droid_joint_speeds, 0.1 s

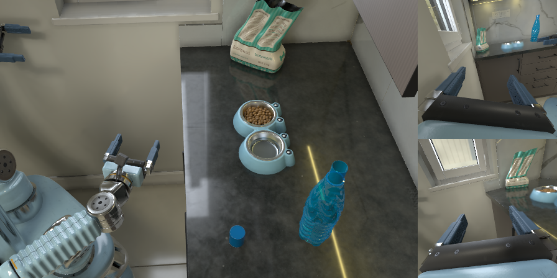R joints -3 -52 -13 135 49 38 100, 318 -261 945, 88 48 -7, 48 -88 1, 94. L joints 31 -26 -8 115 67 86 60, 345 294 972, 65 -75 -7, -73 -60 -32, 94. Torso joints 252. Camera -105 -872 1823, 49 42 -77, 66 -75 1

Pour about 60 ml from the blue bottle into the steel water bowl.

[0.04, 0.01, -0.04, -0.04, -0.03, -0.01, 0.00, 0.00, 0.00, 0.00, 0.00, 0.00, 0.00, 0.00, 0.00, 0.00, -0.001]
